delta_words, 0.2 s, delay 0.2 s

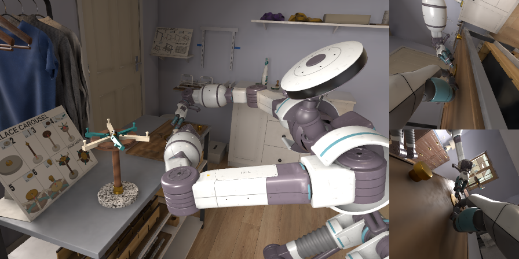R -112 641 1582, -51 83 -24, 0 -27 -96, 0, tips 44 96 117, 39 135 150, 7 49 80. L -122 638 1324, -63 73 26, -9 27 -96, 0, tips 45 -96 117, 40 -134 150, 7 -49 81. Base. Camera 1469, 1 37 93, 100 -4 0

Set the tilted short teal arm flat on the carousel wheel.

R left 1 down 2 near 8 tipaway 0t500500500i502500500m500500500 L away 9 tipaway 0t500500500i501498499m500500500 B500500500
